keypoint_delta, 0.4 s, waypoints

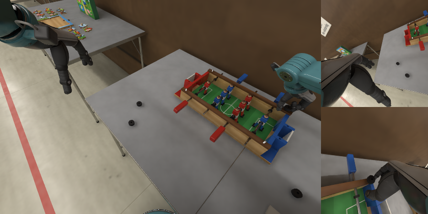R 509 454 362, 0 100 0, 99 0 -11, 23, tips 15 22 124, 15 76 126, 6 43 74. L -214 237 305, 0 100 -3, -8 -3 -100, 96, tips 15 12 123, 21 -106 124, 4 -106 125. Base. Camera 555, 0 77 63, 100 0 0

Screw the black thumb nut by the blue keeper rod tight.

R480500490504500491496500509t500500500i500493498m500500500 L500500500 B500501500
